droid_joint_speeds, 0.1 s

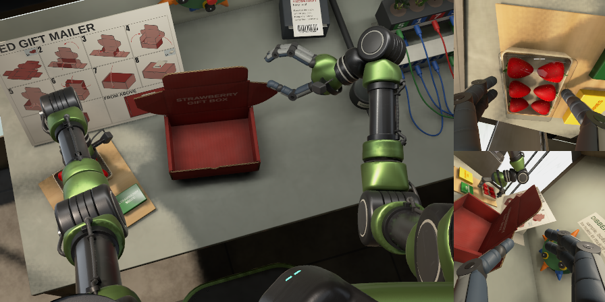R joints 18 11 86 46 -111 -47, 574 -161 1050, 45 86 -24, 61 -11 78, 49, tips 0 -34 145, 12 33 146, -12 32 147. L joints 8 33 35 -4 -109 16, 530 328 834, -7 23 -97, -94 -33 -1, 104, tips 0 61 145, 12 -60 147, -12 -60 147. Torso joints 772. Base. Camera 88 78 2168, 29 -8 -95, -27 -96 0

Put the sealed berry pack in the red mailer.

[0.00, 0.00, 0.00, 0.00, 0.00, 0.00, 0.61, 0.000, 0.000, 0.000, 0.000, 0.000, 0.000, 0.000, 0.000, 0.000, 0.00, 0.00, 0.00, 0.00, 0.00, 0.00, 0.18, 0.000, -0.016, 0.000, 0.000, 0.000, 0.000, 0.000, 0.012, 0.000, 0.000, 0.000, 0.000, 0.00]
